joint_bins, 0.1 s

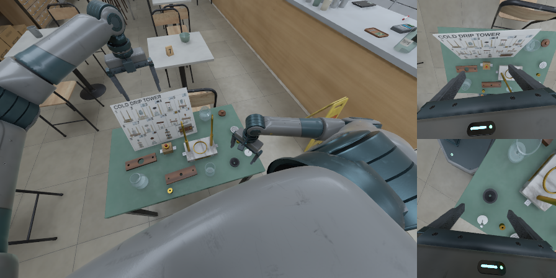R joints 9 63 -43 134 -131 88 -50, 329 -346 104, -1 0 -100, 95 30 -1, 128. L joints 86 10 -76 73 82 -101 62, 687 6 385, 0 0 -100, 0 -100 0, 128. Torso joints 794. Base. Camera 117 -33 804, 46 -23 -86, -44 -90 0

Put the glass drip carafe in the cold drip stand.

128 128 127 128 127 128 129 255 128 128 128 128 128 128 128 255 128 128 128 128
